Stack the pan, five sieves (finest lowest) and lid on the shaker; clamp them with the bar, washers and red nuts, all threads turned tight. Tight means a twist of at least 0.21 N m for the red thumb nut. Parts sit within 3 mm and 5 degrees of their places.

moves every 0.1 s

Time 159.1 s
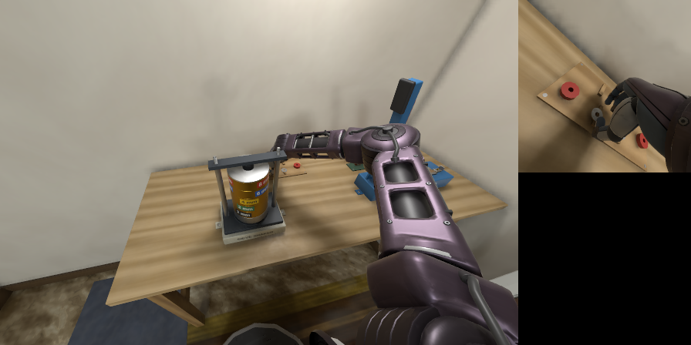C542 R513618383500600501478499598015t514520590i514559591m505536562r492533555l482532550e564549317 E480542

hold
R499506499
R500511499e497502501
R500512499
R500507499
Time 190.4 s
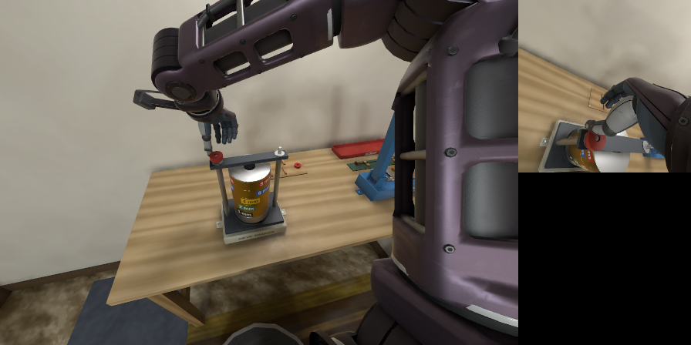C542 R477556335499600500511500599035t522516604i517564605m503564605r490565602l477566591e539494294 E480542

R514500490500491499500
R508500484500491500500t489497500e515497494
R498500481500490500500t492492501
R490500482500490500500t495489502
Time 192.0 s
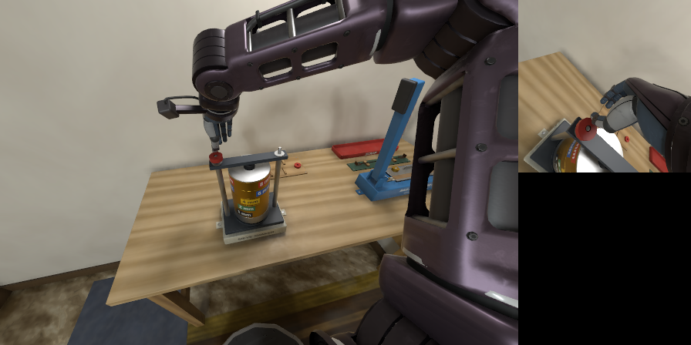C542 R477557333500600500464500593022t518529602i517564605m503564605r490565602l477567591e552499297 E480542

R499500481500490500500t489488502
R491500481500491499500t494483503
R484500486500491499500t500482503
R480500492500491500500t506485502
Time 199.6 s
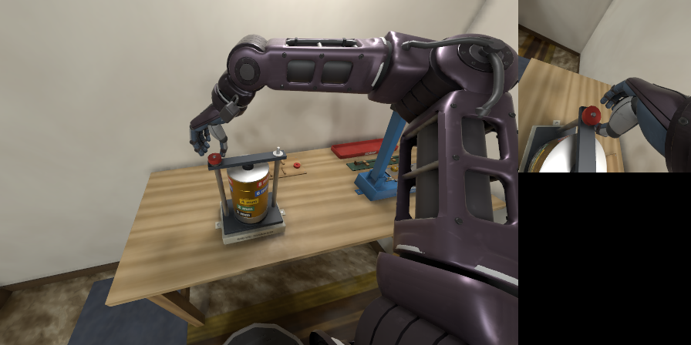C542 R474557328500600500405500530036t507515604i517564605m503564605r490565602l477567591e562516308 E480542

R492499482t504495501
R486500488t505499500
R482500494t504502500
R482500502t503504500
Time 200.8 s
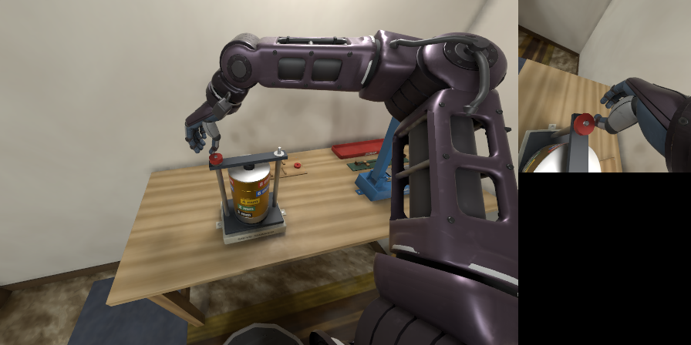C542 R472557331500600500405500530025t512527602i517564605m503564605r490565602l477567591e560517308 E480542

R512500481t494488502e514499494
R505499482t499490501e509498495
R501500490t502493500e504498497
Rt505497500
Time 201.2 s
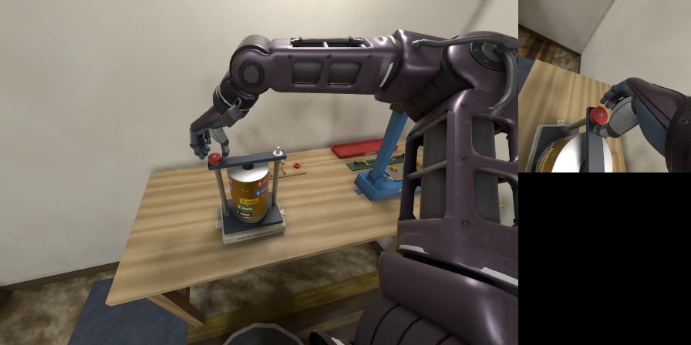C542 R475557326500600500405500530038t506513604i517564605m503564605r490565602l477567591e563516307 E480542

Rt506501500
hold
Rt503505500i500495500m500495500r500495500l500494500
R501499498500501500500t501505500
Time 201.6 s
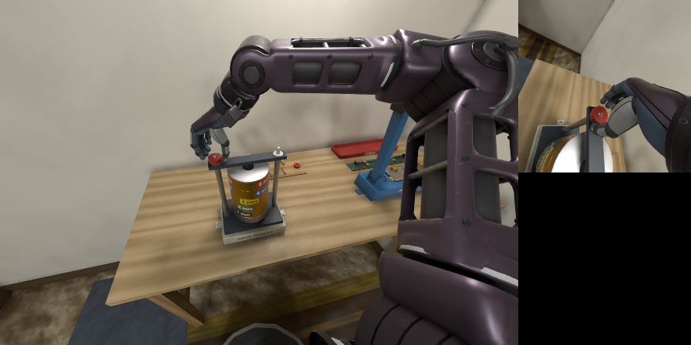C542 R476557326500600500405500530036t512515604i517563605m503563605r490564602l477565591e563516307 E480542

R503498497500502500500t500505500i500495500m500495500r500495500l500494500
R502498498500503500500t500499500i500495500m500495500r500495500l500495500
R500499499500505500500i500495500m500496500r500495500l500495500
R499500499500508500500i500499500m500495500r500495500l500495500
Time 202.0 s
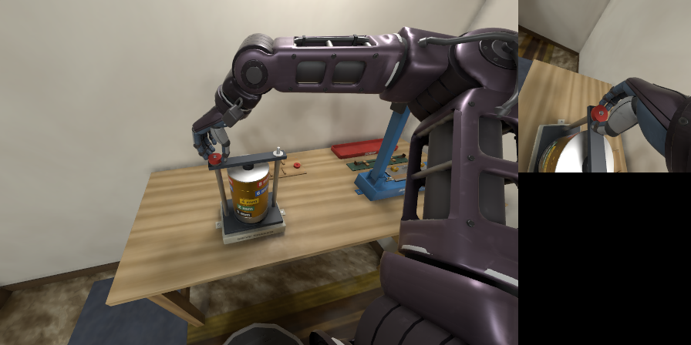C542 R476557325500600500406500534028t512516604i517558606m503557605r490557602l477557591e564515306 E480542

R500500499500511500500t501506499i500497499m500499499r500496500
R500500499500517499500t502522495i500490497m500496498
R500500499500522499500t504535487i499482494m501492497
R500499499501527500500t506541479i499476490m501488495
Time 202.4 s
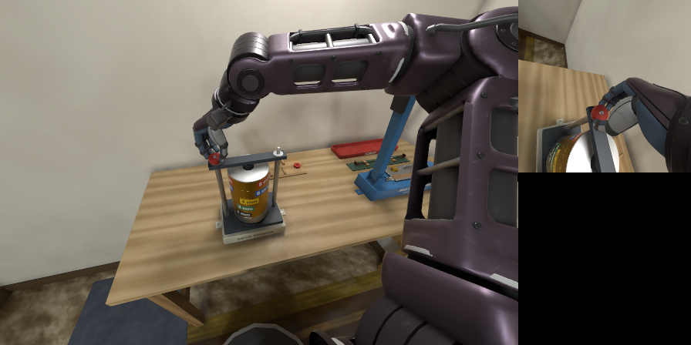C542 R477557325500600499416501554023t511521604i518557605m503557605r490553602l477554591e563511303 E480542

R499499499501530500500t507539480e486475485
R499500500500533500500t507540479i498474489m500483493r500497500l500497500
R499500500500535500500t509539479
R500500501500536500500t512539479
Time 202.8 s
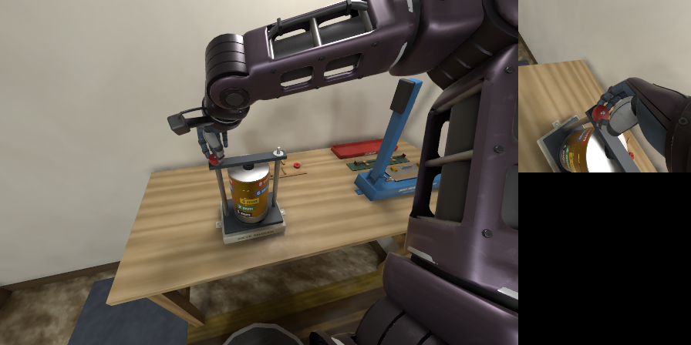C542 R476557325500600500447500585019t506524603i521554605m503557605r490550602l477552591e556501298 E480542

R500499501500535499500e470479485
R501499501500534499500t516539478
R501499500500530499500
R501499500500523500500t518540478m501483493
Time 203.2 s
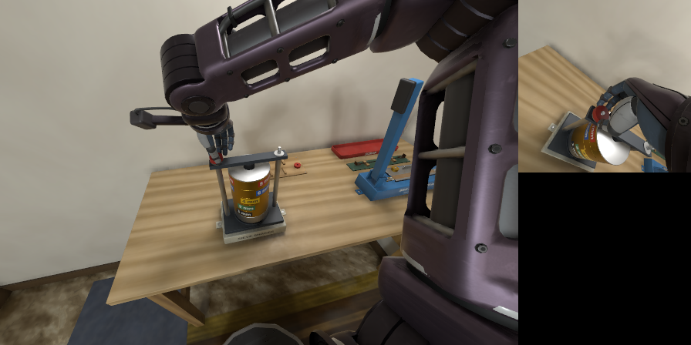C542 R477557325500600500490500600019t505524603i521553605m503557605r490550602l477551591e545494293 E480542

R501499500500515500500
R501499500500511500500t519540477
R500500499500497500500
hold
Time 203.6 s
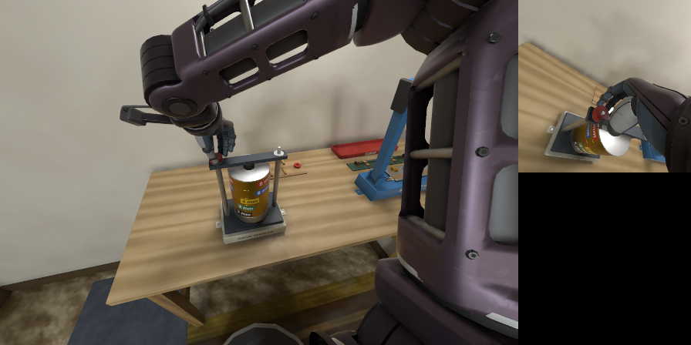C542 R476557325500600501502499600019t505524603i521553605m503557605r490550602l477551591e541493292 E480542

Rt520540476i495476489
hold
hold
Rt512525491i497485495m500490497
R500499500t501502500i500498500m500499500
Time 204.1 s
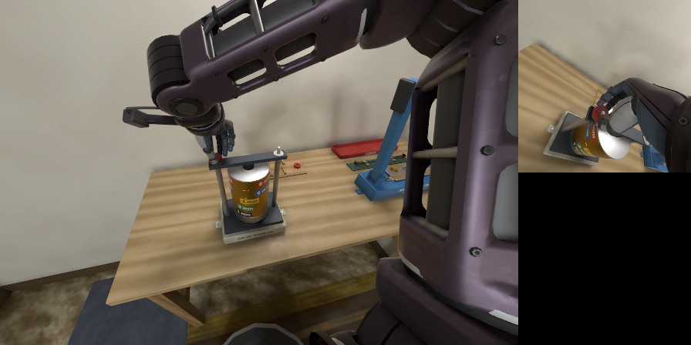C542 R476557325500600501498499600020t508523603i521554605m503557606r490550602l477551591e542493293 E480542

Rt499498500i501502500m500502500r500502500l500502500
Rt500497500i500504500m500504500r500505500l500504500
R500500499t502491499i500509499m500509499r500510500l500511500
R499500499500500500500t505486500i498515499m500511499r500514500l500513501
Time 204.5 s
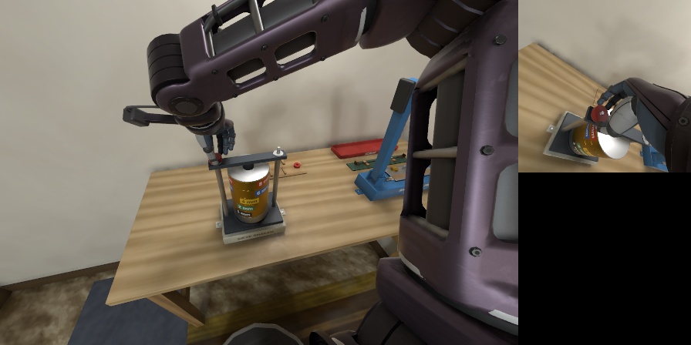C542 R476557325500600501498499600030t507518603i522559605m503562606r490555602l477556592e542493292 E480542

Rt504490501i497511500m501507500r500511500l500511500
Rt503496501i497505500r500509500l500509500
Ri498500500
Rt501501500
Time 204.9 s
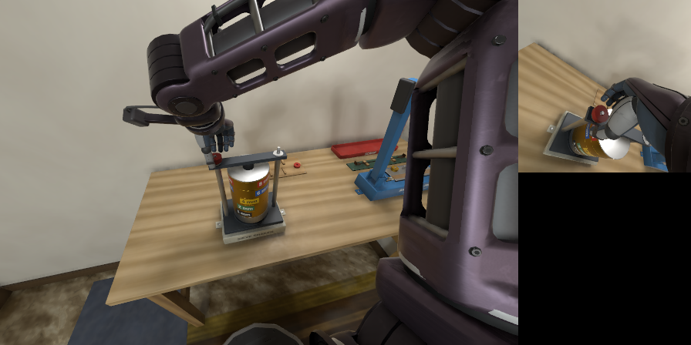C542 R476557325500600500498499600048t511509604i519569605m504569606r490568602l476570592e542494293 E480542

Rt501501500i499499500
R499499499
R499498499
hold
R499495499
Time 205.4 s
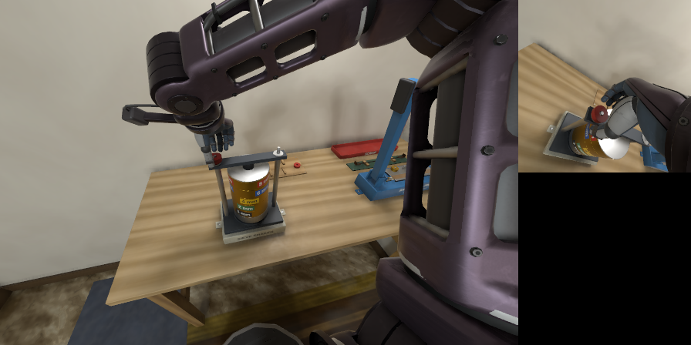C542 R476556325500600500498500600047t512510604i518569605m504569606r490569602l476571592e542493292 E480542

R500488499
R501484500
R505486504500499500500
R512491512500497500500
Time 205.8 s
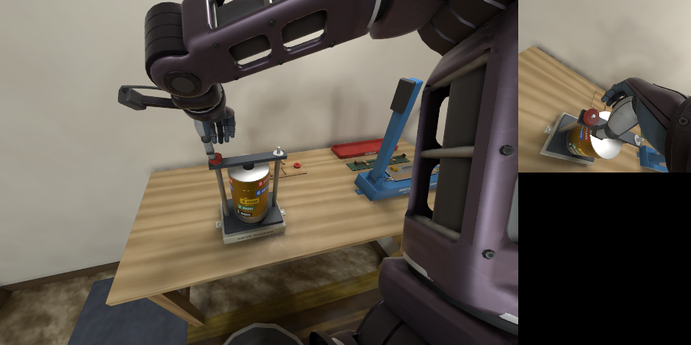C542 R478551327500600501497499600047t512510604i518569605m504569606r490569602l476571592e544493292 E480542

R521497522500494500500e526509506
R529504530500491500500e534515510
R534511536500488500500e539523513
R534517539500485500500e542533518
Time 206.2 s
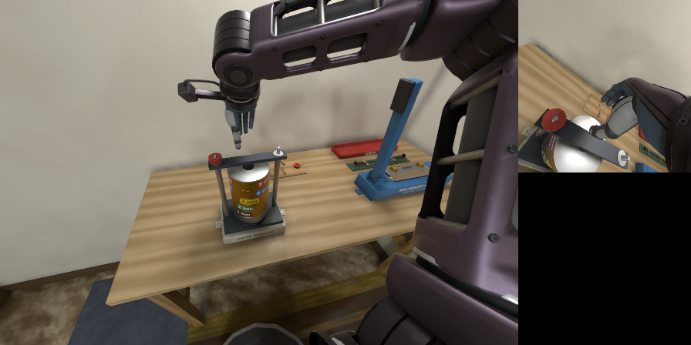C542 R490553339500600500483500599046t512510604i518569605m504569606r490569602l476571592e557499295 E480542

R532523539500482500500e541542521
R530528538500481500500e537547520
R529532536501482499500e532547516
R528534535501484499500
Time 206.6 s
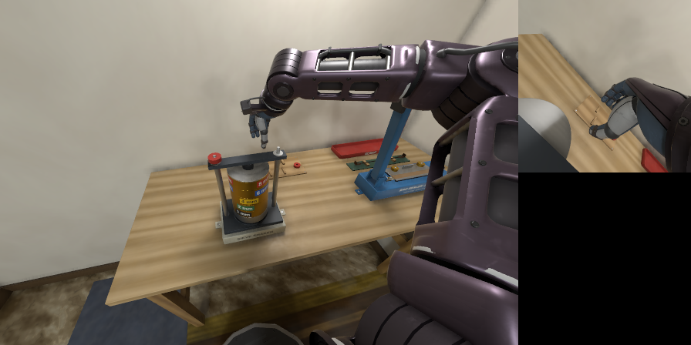C542 R503565355500600500459500591046t512510604i518569605m504569606r490569602l476571592e572517303 E480542

R528535534501485500500
R529536533500486500500
R530535532500488500500
R530536531501490500500
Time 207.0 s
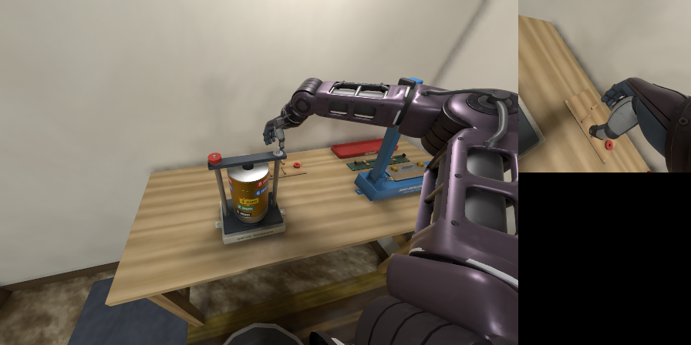C542 R515580369500600499442500582046t512510604i518569605m504569606r490569602l476571592e578531306 E480542

R531536530501492500500
R531536529501494500500e501521506
R532536528500495500500
R532536528501496499500
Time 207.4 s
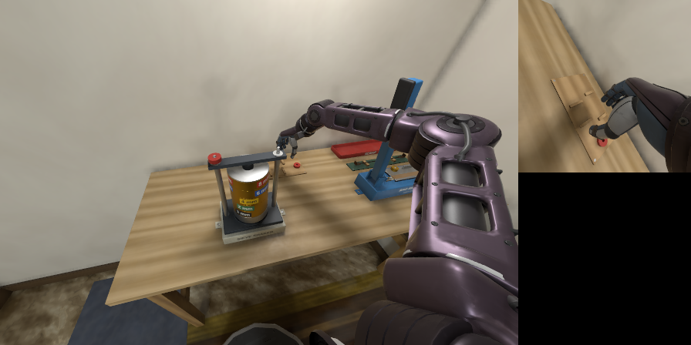C542 R528595381499600499436500577046t512510604i518569605m504569606r490569602l476571592e579540308 E480542

R531537527501496499500
R530537525
R527535522501498500500
R520529517501498500500
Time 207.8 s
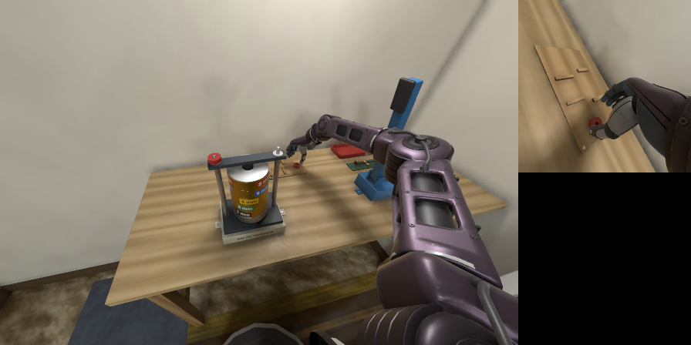C542 R540610391499600500433500574046t512510604i518569605m504569606r490569602l476571592e575552312 E480542

R513522510
R506513504
R502505501
hold
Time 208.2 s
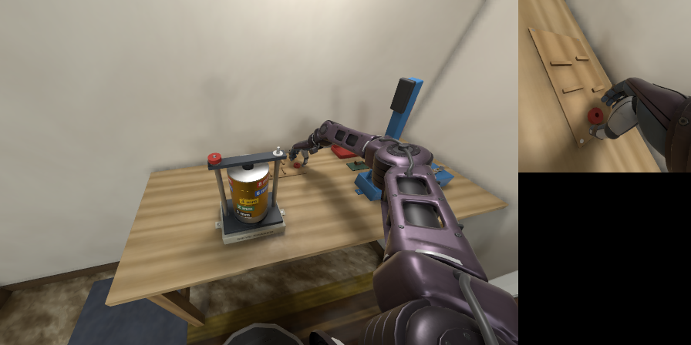C542 R543615394500600500432500574046t512510604i518569605m504569606r490569602l476571592e572557314 E480542

R499499499
hold
R499500499t500505500i500495500m500495499r500495500l501496500
R499507499t500512500i500488500m500487499r500488500l501489500
R499514499t500512500i500488500m500488500r500488500l500489500
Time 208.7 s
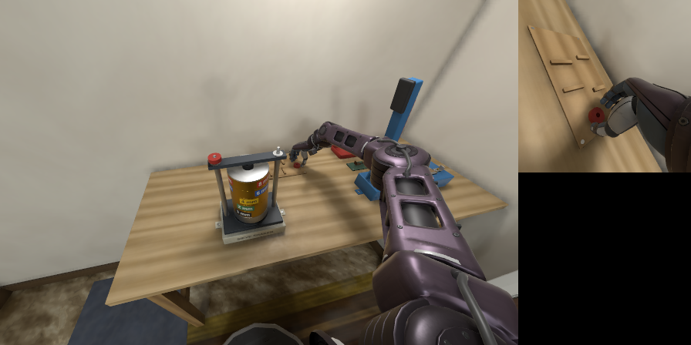C542 R542617394500600500432500574031t512517604i518560605m504561605r490561602l477563592e572558314 E480542

R499512499t500502500i500498500m500498500r500495500l500494500
Rt501505499i500498500m499500500r500496500l500495500
Rt501510498i500496499m500498499
Rt501515496i500492498m500496499r500498500l500498500
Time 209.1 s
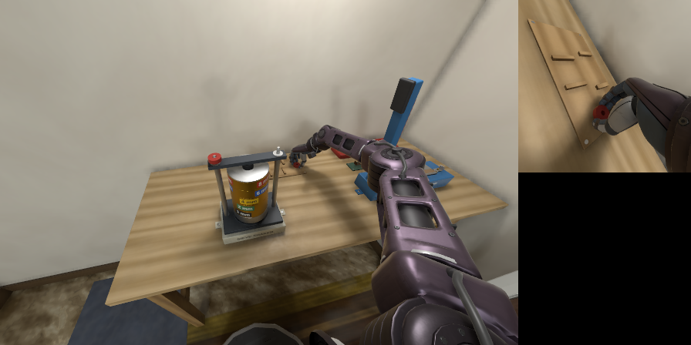C542 R542620394500600500432500574024t513522604i518558605m503559605r490555602l477557592e571560315 E480542

Rt501512497m500496499r500498500l500498500
R500499499t501512497i499492498m500494499r500498500l500498500
hold
Rt501512497i499491498
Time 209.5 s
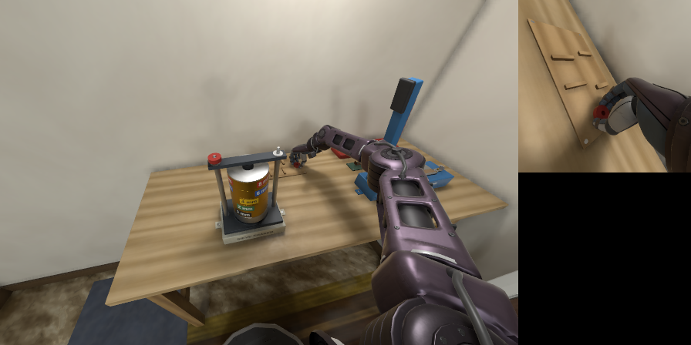C542 R542620394500600500432500574023t513522604i517557605m503558605r490553602l477555592e571560315 E480542

Rr500499500l500499500
hold
hold
hold
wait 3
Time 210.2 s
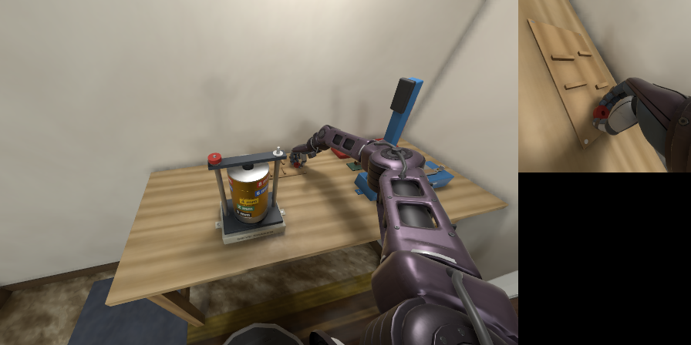C542 R542620394500600500432500574023t513522604i517557605m503558605r490552602l477554592e571560315 E480542

R499491497
R498483496
R495472490500499500500e513480495
R491466482500498500500e518474490
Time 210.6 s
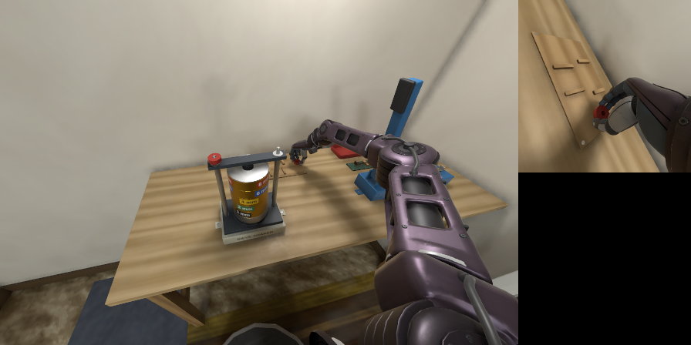C542 R541612391500600500432500573023t513522604i517557605m503558606r490552602l477554592e573556313 E480542

R487459475500497500500
R485458471500496500500
R483457469500494500500
R482458468499493500500
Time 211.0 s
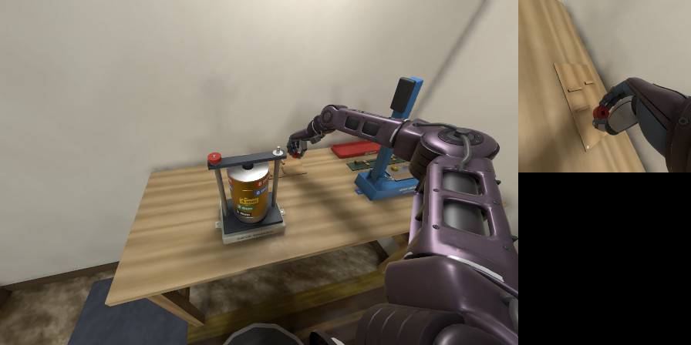C542 R535595380500600501427500568023t513522604i517557605m503558606r490552602l477554592e582546307 E480542

R482457468499491500500
R483457468499490500500e510483488
R483457468500488500500
R482459467500486500500
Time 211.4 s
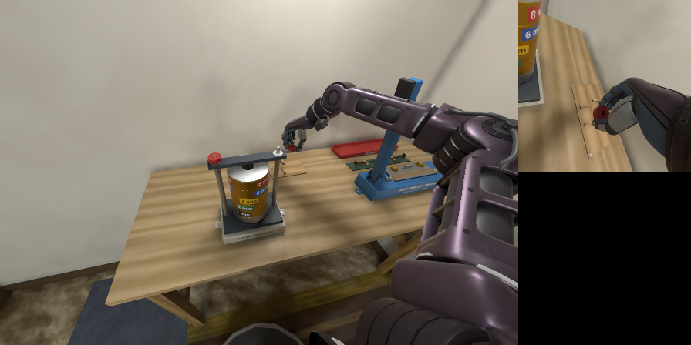C542 R528578368500600501418500557023t513522604i517557605m503558606r490552602l477554592e587539302 E480542

R482461466499486500500
R482462464499487500500
R482463462500489500500
R482465460500490500500
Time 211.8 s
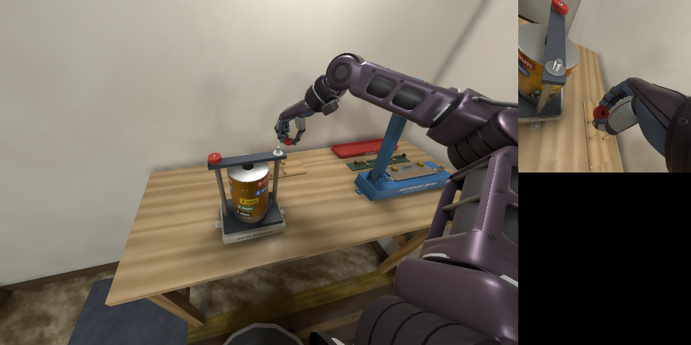C542 R521563353500600501409500542023t513522604i517557605m503558606r490552602l477554592e588535299 E480542

R482467459499491500500e503487492
R482469459499492500500
R483473462499493500500
R486480468500495500500
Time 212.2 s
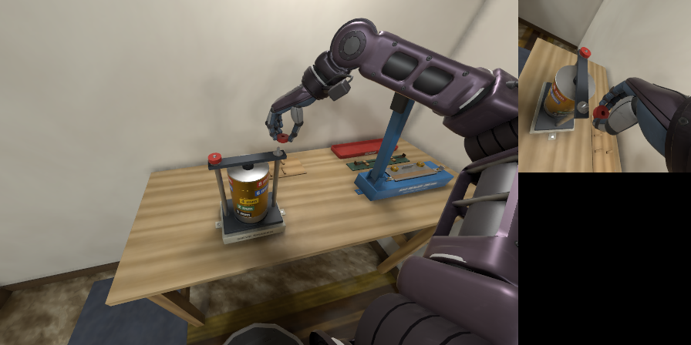C542 R515552337500600500405500533023t513522604i517557605m503558606r490552602l477554592e589530297 E480542

R490490478500496500500
R494497486
R497501493
R498500497499500501500
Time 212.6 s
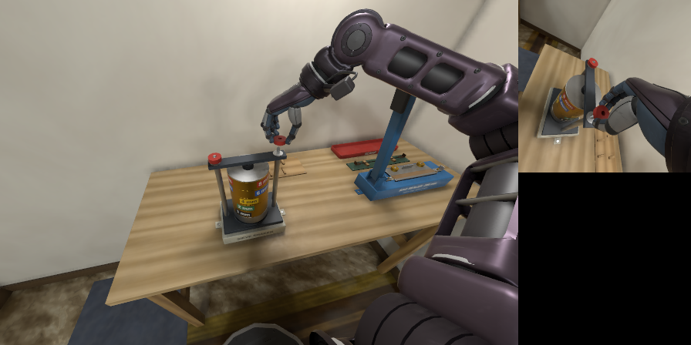C542 R513551332500600500405500530023t513522604i517557605m503558606r490552602l477554592e589529296 E480542

R499500499t500513497i500493499m500495498
R499500500
hold
hold
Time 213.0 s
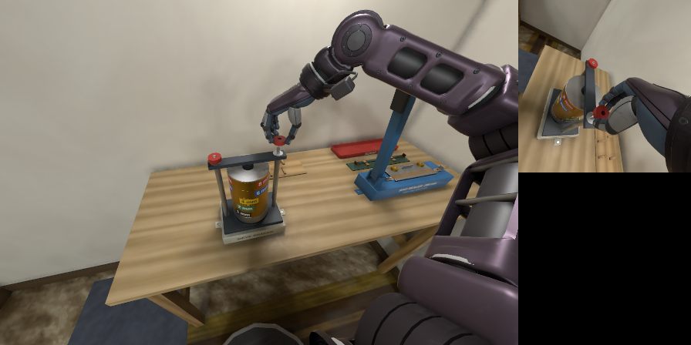C542 R513551332500600500405500530023t512522604i518557606m503558605r490552602l477554592e589529296 E480542

hold
R498500500
hold
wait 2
R500500499500500501500
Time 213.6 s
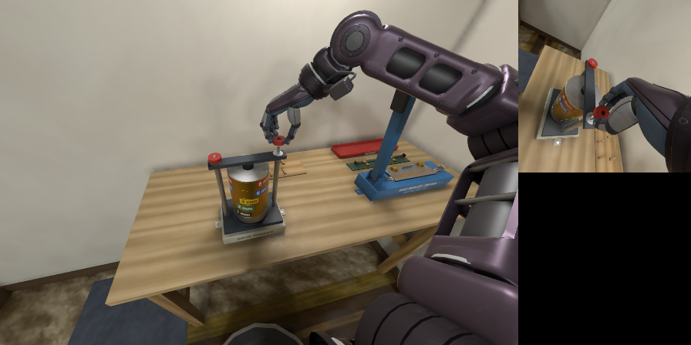C542 R512551333500600500405500530023t512522604i518557606m503558605r490552602l477554592e589529296 E480542

R500502498499500502500
R499503498
R499504499
R499506500
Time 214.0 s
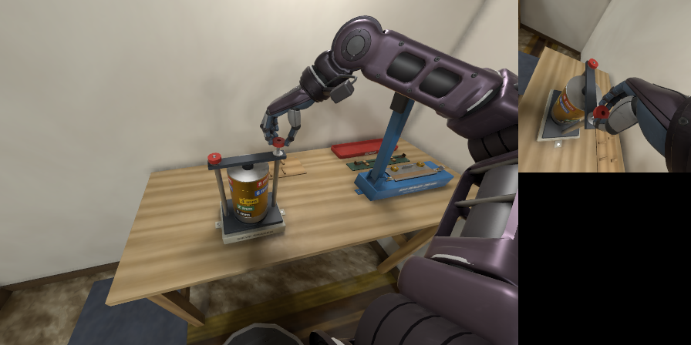C542 R512552332498600499405498530023t512522604i518557606m503558605r490552602l477554592e590530296 E480542

R499508499
R499509499
R499508499500502500500
R499505499501511500500
